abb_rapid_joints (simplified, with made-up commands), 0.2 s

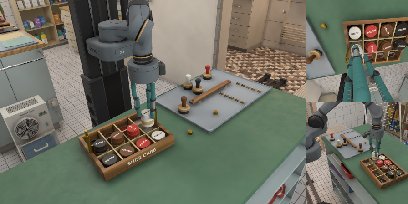R joints -22 58 38 101 -13 48 -82, 513 -170 105, 0 0 -100, 55 -83 0, 43. Torso joints 821. Base. Camera 1102 -609 602, -66 53 -53, 65 76 -5
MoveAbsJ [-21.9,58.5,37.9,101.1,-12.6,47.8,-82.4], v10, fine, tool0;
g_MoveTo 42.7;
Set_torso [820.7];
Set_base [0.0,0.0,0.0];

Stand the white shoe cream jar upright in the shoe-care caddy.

MoveAbsJ [-22.3,59.0,40.0,101.6,-11.7,44.9,-81.8], v80, fine, tool0;
g_MoveTo 39.9;
Set_base [0.0,0.2,0.0];
